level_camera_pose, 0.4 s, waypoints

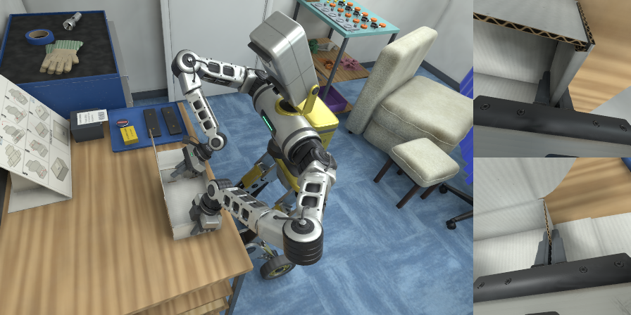R -147 854 688, -74 62 -26, -34 -1 94, 2. L -52 866 467, -36 93 -13, 33 -1 -94, 9. Base. Camera 902, 8 73 68, 99 -10 0
R463714422426562474466499594002 L487716367464593487533499406009 B500500500

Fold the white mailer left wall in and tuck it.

R463715422425561474465498594000 L487725367464592487533500406007
